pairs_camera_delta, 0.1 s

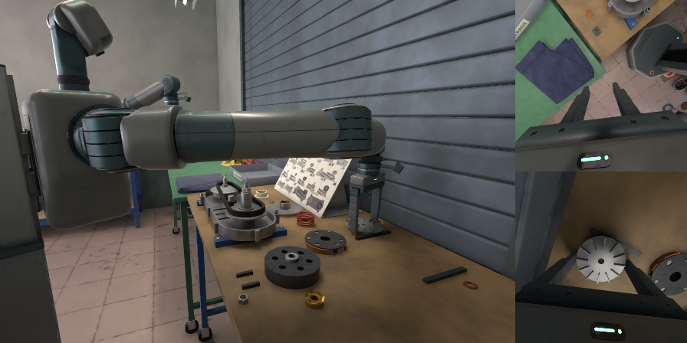R 347 169 856, 1 98 21, -78 13 -61, 116. L -387 -137 1222, 1 98 21, -17 21 -96, 56. Base. Camera 1188, -1 -98 -21

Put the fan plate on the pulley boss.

R: position x=+0 y=-13 z=-4 rotation rx=+0.1 ry=+0.0 rz=+0.0 grip=-10 | L: position x=+0 y=+0 z=+0 | base forward=+0 left=+0 turn_left=+0.0
